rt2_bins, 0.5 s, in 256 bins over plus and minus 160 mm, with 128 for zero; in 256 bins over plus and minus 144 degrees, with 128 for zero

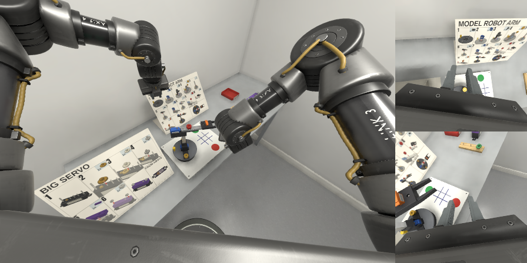R 534 -112 224, 67 -6 -74, -10 -100 -1, 32. L 645 253 351, 43 24 -87, 49 -87 1, 24. Base. Head 5 50. Camera 127 8 725, 64 6 -77, 9 -100 0

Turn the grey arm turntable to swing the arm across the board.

0 110 218 91 128 124 138 181 129 134 130 128 128 128 200 128 128 128 128 128
